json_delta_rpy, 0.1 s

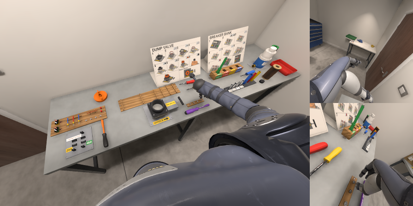R 444 -544 921, 1 -5 -100, -1 -100 5, 8, tips 15 30 124, 15 63 125, 6 44 75, -10 40 66, -21 39 60. L 397 404 1463, 74 40 -54, 48 -88 0, 96, tips 15 12 123, 21 -106 124, 4 -106 125, -13 -107 122, -28 -104 102. Base. Head -22 57. Camera 114 -26 1616, 50 -21 -84, -38 -92 0

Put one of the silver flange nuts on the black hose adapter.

{"right": {"position": {"x": -0.1, "y": 0.0, "z": -4.0}, "grip": 0.08}}
